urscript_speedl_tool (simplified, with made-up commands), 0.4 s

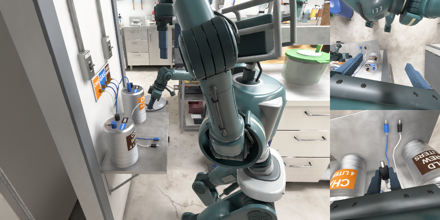R -97 562 962, -43 90 -2, 0 -3 -100, 20. L 16 149 592, 0 100 0, -37 0 -93, 110. Base. Camera 785, -1 52 85, 100 2 0

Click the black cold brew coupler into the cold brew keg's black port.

right: speedl(in_tool([-0.129, 0.180, -0.085, -0.03, -0.69, -0.06]), a=5)
right: rq_move(255)
left: speedl(in_tool([0.000, 0.000, 0.000, 0.00, 0.00, 0.00]), a=5)
left: rq_move(0)
set_base([0.000, 0.000, 0.000])
